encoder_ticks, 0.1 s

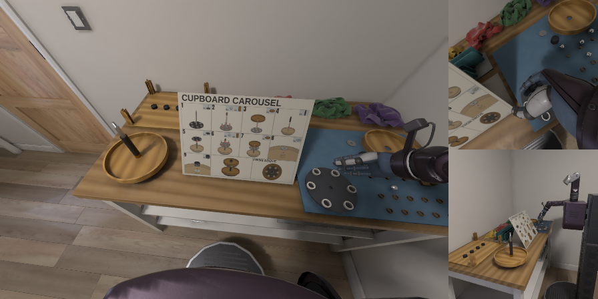R joints 82 99 -82 127 91 -55 100, 392 -297 165, 20 77 -60, 56 -59 -58, 31, tips 13 18 104, 17 61 105, 3 61 105, -11 62 103, -24 64 92. Torso joints 648. Base. Head 6 52. Camera 125 4 522, 62 6 -78, 10 -100 0
2986,3178,1110,3490,3084,1417,3185,31,13,18,104,17,61,105,3,61,105,-11,62,103,-24,64,92,648,0,0,2048,2112,2636

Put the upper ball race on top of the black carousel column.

2989,3212,1035,3431,3074,1440,3188,31,13,17,104,17,61,105,3,61,105,-11,62,103,-23,64,92,648,0,0,2048,2112,2636
